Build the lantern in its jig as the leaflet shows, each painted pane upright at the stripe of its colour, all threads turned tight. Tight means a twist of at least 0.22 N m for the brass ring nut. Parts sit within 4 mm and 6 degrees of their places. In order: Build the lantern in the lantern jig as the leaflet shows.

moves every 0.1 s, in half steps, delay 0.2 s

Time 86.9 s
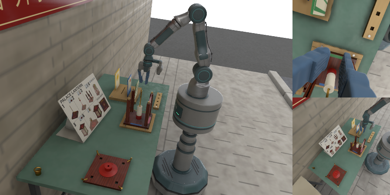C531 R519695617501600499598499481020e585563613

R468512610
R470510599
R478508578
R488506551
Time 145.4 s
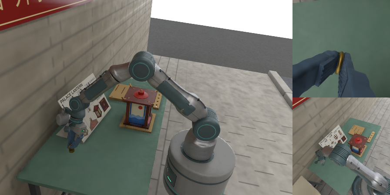C531 R431720466486596478414499551006e512594469

R608454566501446497500
R606452571501446497500
R601452576501446498500
R597452581502446498500
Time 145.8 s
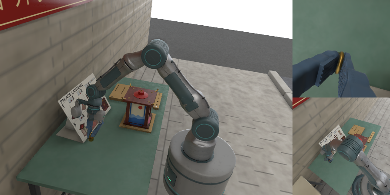C531 R451712478494596474402499520006e521586475

R592454588500446498500
R587452593500446498500
R582452598503446496500
R577452601503446497500
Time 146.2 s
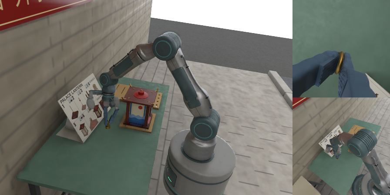C531 R471702496504596474402498480006e533578482

R570454604501446498500
R566454607501446498500
R564452610502446497500
R564452611504448498500
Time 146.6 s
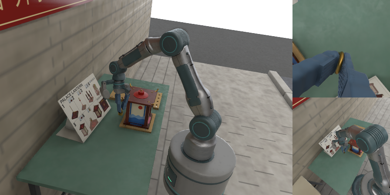C531 R488691520514596478420498440006e543575490

R563454612501448499500
R562452614501448499500
R562454614503446498500
R560454611503448498500
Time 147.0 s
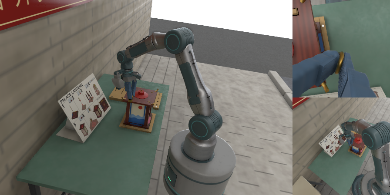C531 R500682544521597485448498414006e548574496

R559454605502450499500
R552460596502456499500
R538482566501470498500
R521504535504482497500
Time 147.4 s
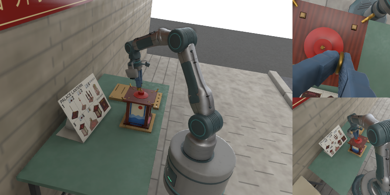C531 R511674564524597493478498402006e552575500

R508510513
hold
hold
hold
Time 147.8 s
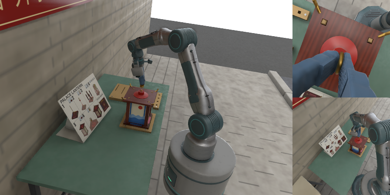C531 R514674571526597497490500401006e553576503

R504504496498500500500
R503512494
R503516494
R504512496
hold
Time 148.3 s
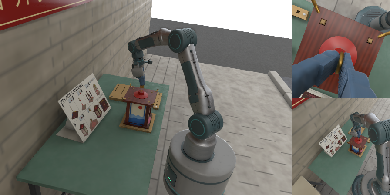C531 R514676570526596496490499401006e552577504

R504500498
hold
hold
hold
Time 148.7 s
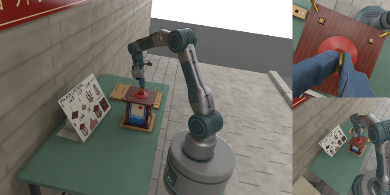C531 R514678570526596496490499401006e552577504

R502500498
R500504498
R502506498
R502508498
R504508498
R502508498
